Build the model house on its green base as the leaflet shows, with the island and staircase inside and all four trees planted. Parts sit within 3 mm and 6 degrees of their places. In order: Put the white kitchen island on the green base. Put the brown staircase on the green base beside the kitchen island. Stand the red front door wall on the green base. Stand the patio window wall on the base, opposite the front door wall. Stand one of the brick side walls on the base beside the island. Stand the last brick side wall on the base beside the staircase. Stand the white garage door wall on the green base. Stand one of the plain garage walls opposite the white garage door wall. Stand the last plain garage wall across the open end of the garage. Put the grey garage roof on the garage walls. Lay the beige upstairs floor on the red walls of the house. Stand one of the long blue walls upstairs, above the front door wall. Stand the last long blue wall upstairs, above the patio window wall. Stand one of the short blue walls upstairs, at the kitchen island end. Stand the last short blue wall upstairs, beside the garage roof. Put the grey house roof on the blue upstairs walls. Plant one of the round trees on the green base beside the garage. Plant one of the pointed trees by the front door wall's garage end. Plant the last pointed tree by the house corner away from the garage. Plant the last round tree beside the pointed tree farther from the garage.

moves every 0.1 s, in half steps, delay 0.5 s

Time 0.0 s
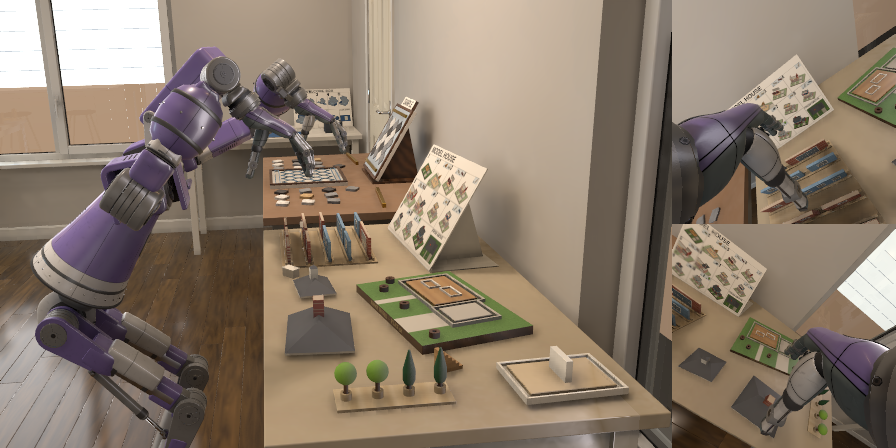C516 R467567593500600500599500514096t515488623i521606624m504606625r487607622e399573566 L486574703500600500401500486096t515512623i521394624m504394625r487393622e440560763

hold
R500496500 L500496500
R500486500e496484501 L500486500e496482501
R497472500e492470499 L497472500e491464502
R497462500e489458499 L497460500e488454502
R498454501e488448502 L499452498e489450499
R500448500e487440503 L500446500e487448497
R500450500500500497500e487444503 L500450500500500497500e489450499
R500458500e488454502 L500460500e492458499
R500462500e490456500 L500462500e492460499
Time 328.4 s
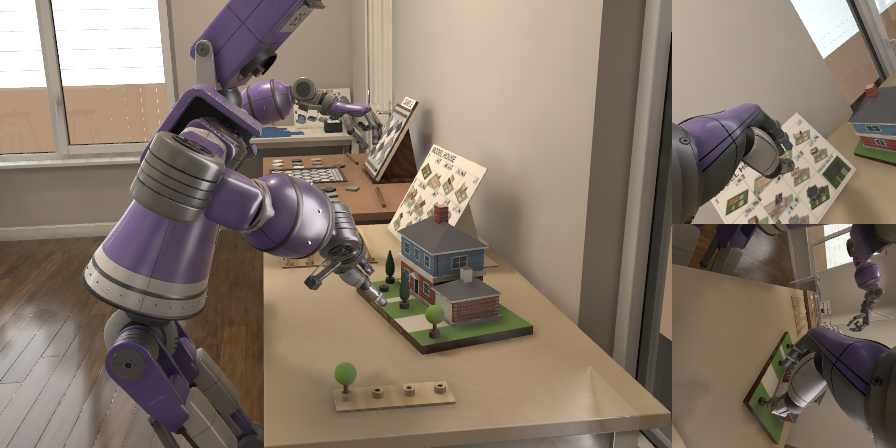C516 R508615535559577526459500591037t515511625i515583625m506543574r490540566e441540463 L519569701541591490412542522012t514467624i523439625m506439625r490460566e407554710

R463536445e460538512
R481536467e484534505
R493522485
hold
hold
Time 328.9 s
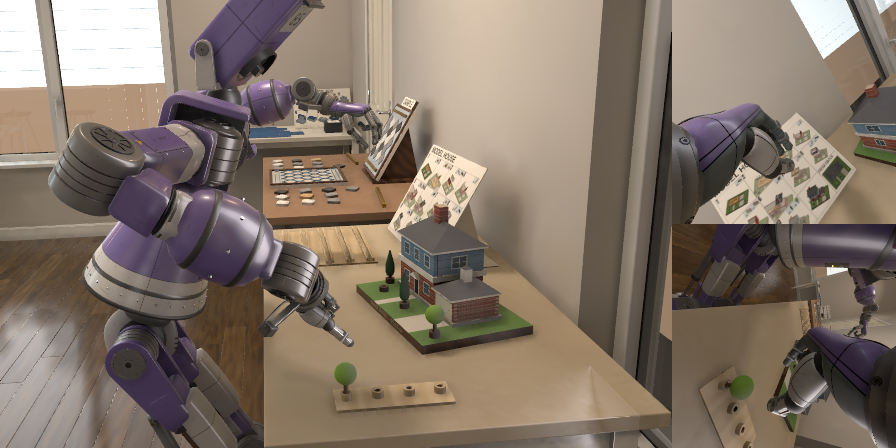C516 R492621509559576528457500590037t515511625i515583625m506543574r490540566e417542467 L519569701541591490412542522012t514467624i523439625m506439625r490460566e407554710

hold
hold
R507510505
R513518510
R519526510
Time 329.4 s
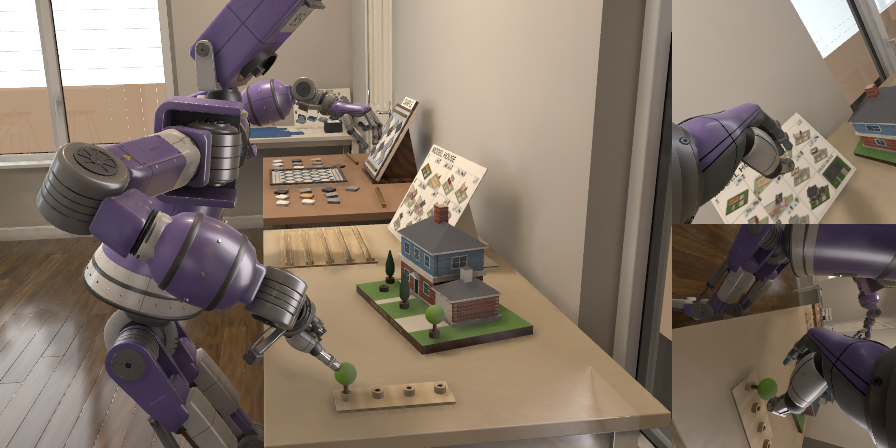C516 R490626505558576528456500590037t515511625i515583625m506543574r490540566e415546468 L519569701541591490412542522012t514467624i523439625m506439625r490460566e407555710

R522528511
R523530512
R522530511
R518524506
R512516506
R505508503
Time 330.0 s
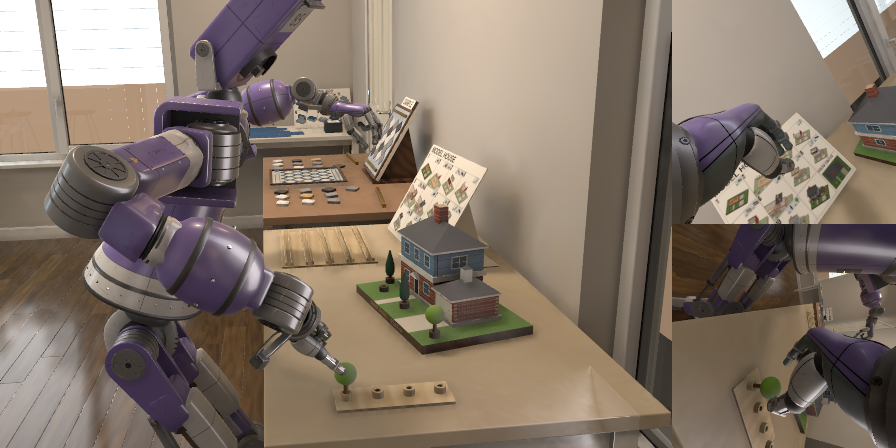C516 R493630507558577528456500590037t515511625i515583625m506543574r490540566e421548466 L519569701541591490412542522012t514467624i523439625m506439625r490460566e407554710

R501502502
hold
Rt500504500i500497500
Rt500506500i500495500
Rt500506500i500495500
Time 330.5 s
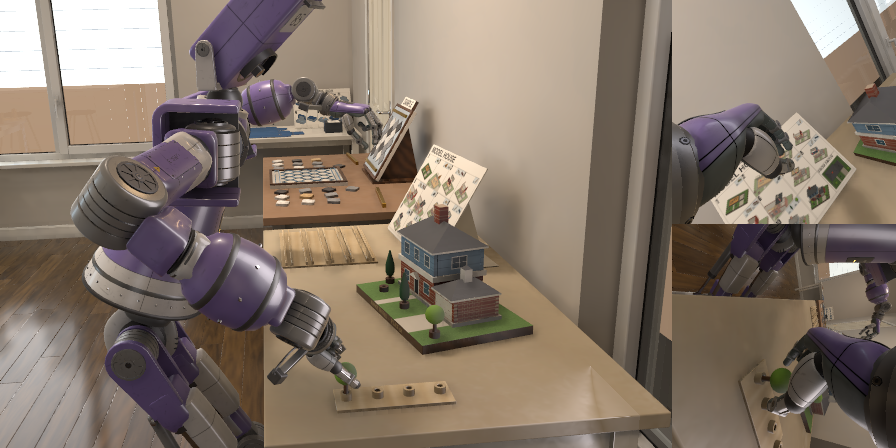C516 R497636509558577528456500590037t515511625i515583625m506543574r490540566e428551464 L519569701541591490412542522012t514467624i523439625m506439625r490460566e407554710

Rt500504500i500495500
Rt500504500i500495500
Ri500495500
Rt500504500i500495500
Rt500505500i500495500
Rt500505500i500495500
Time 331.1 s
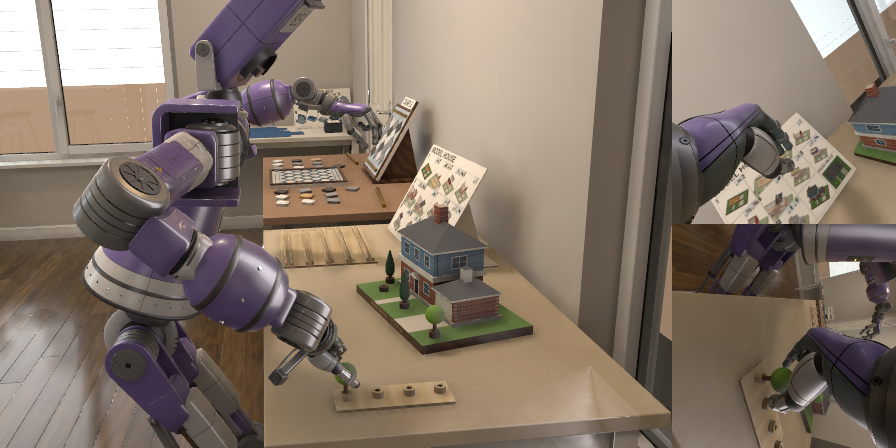C516 R498636509558577528456500590029t515517625i515577625m506543574r490540566e428551464 L519569701541591490412542522012t514467624i523439625m506439625r490460566e407554710

Rt500505500i500495500
Rt500503499i500497499
Rt501507498i501493498m500500498r500500498
Rt501511497i501489497m500500497r500500497
Rt501512498m500500497
